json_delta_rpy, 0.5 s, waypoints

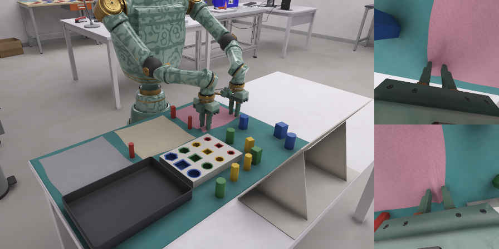R 546 -93 766, 0 0 -100, 100 0 0, 25. L 548 95 766, 0 0 -100, -100 0 0, 24. Base. Camera 1281 -857 1367, -65 58 -49, 66 75 1

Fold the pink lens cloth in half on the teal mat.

{"right": {"position": {"x": 0.1, "y": -0.7, "z": -3.5}, "rotation": {"roll": -0.4, "pitch": 0.4, "yaw": -0.5}, "grip": 0.17}, "left": {"position": {"x": 0.4, "y": -0.1, "z": -1.8}, "rotation": {"roll": 0.1, "pitch": 0.5, "yaw": 0.6}, "grip": 0.18}, "base": {"forward": -0.1, "left": 0.3, "turn_left": 0.0}}
